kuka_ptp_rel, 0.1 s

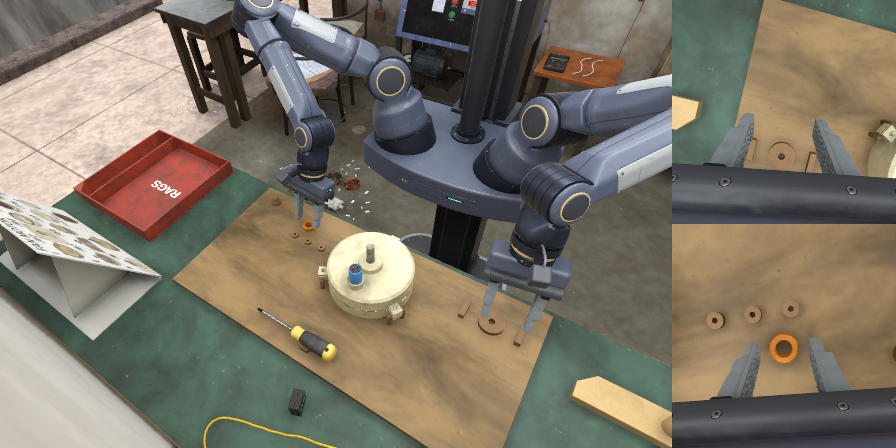R joints 49 45 55 129 83 -52 77, 403 -225 906, 28 -2 -96, -7 -100 0, 46. L joints 52 36 69 106 110 -63 51, 500 273 1044, 32 5 -95, 16 -99 1, 56. Torso joints 576. Base. Camera 917 270 1673, -52 -41 -75, -56 83 -7

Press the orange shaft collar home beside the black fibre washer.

R: PTP_REL {A1 -0.02, A2 0.60, A3 -0.68, A4 0.10, A5 -1.18, A6 0.14, A7 0.64}
